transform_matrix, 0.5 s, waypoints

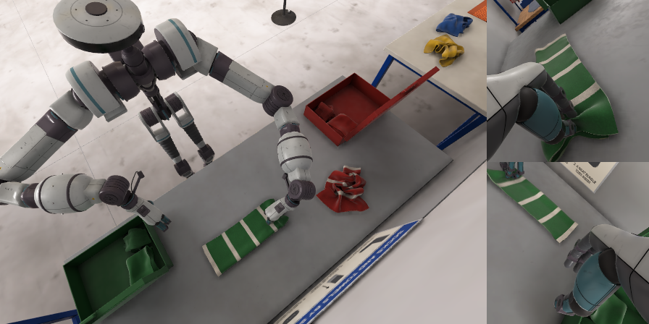R 510 -282 991, -10 -2 -99, 97 20 -11, 56, tips 21 20 154, 30 96 155, 6 96 154. L 782 144 846, 1 -2 -100, 0 100 -2, 3, tips 20 -42 153, 31 -63 155, 5 -67 154. Base. Camera 942 -53 1988, -38 20 -90, 58 81 -7
right matrix: -0.200 0.974 -0.105 0.510 0.980 0.199 -0.022 -0.282 0.000 -0.107 -0.994 0.991; gripper: 0.056; thumb: 0.021 0.020 0.154; index: 0.030 0.096 0.155; middle: 0.006 0.096 0.154
left matrix: -1.000 0.001 0.006 0.782 0.001 1.000 -0.020 0.144 -0.006 -0.020 -1.000 0.846; gripper: 0.003; thumb: 0.020 -0.042 0.153; index: 0.031 -0.063 0.155; middle: 0.005 -0.067 0.154
base: 0.000 0.000 0.000

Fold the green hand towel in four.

right matrix: -0.200 0.974 -0.106 0.510 0.980 0.199 -0.022 -0.282 0.000 -0.108 -0.994 0.990; middle: 0.006 0.096 0.155
left matrix: -1.000 0.000 -0.001 0.782 0.000 1.000 0.002 0.141 0.001 0.002 -1.000 0.874; gripper: 0.000; thumb: 0.025 -0.076 0.140; index: 0.028 -0.043 0.145; middle: 0.006 -0.056 0.149
